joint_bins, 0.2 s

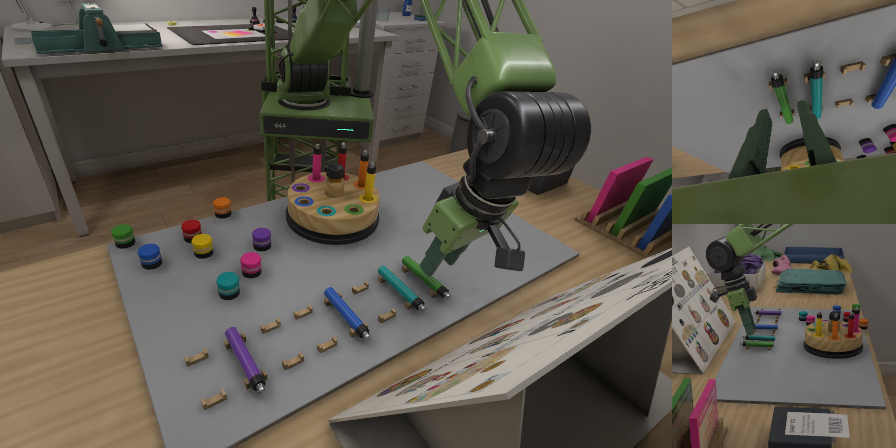R joints -18 51 73 -4 72 164, 929 261 60, -25 -14 -96, 57 -82 -3, 34. Torso joints 575. Base. Camera 1386 93 442, -82 3 -57, -1 100 6

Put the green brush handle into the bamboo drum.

127 130 128 125 128 135 84 128 128 128 128
